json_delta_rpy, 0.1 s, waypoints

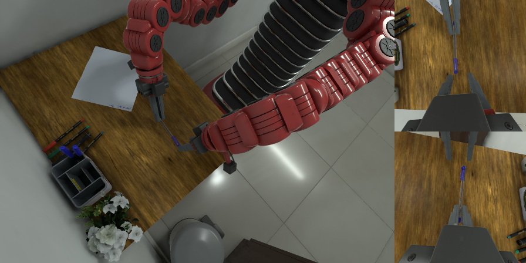R 720 13 803, 16 45 -88, 99 -7 15, 6. L 713 141 821, 17 -33 -93, -98 1 -18, 35. Camera 870 235 1400, -33 -17 -93, -75 64 15

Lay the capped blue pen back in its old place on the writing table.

{"right": {"position": {"x": 10.0, "y": -0.9, "z": 0.0}, "rotation": {"roll": -1.8, "pitch": 2.8, "yaw": -14.3}, "grip": 0.00}, "left": {"position": {"x": -12.7, "y": 37.1, "z": 18.0}, "rotation": {"roll": -0.1, "pitch": 0.5, "yaw": -0.3}}}
